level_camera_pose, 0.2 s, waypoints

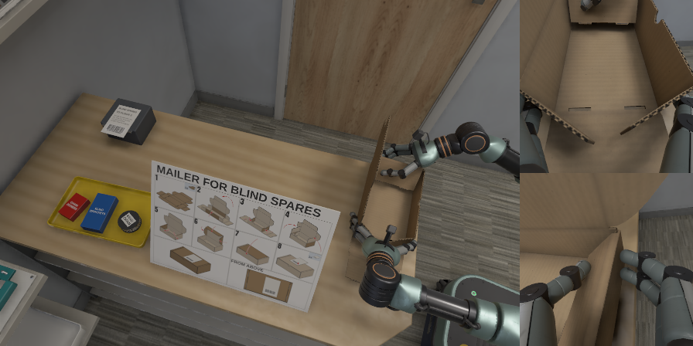R 380 862 574, -84 55 -3, 10 20 97, 33, tips 0 -26 144, 12 23 145, -12 23 145. L 339 871 371, 34 56 75, 91 1 -42, 126, tips 0 84 141, 12 -85 139, -12 -78 144. Base. Camera 905, 1 84 53, 100 -1 0
R595716393416555497510520597033t500500500i500500500m500500500 L585718343534556575591501458126t500500500i500500500m500500500 B500500500

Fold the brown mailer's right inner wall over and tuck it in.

R595716395415552500511518598019t500509498i500494499m500494499 L585718343534557575591501458126t500498501m500501501
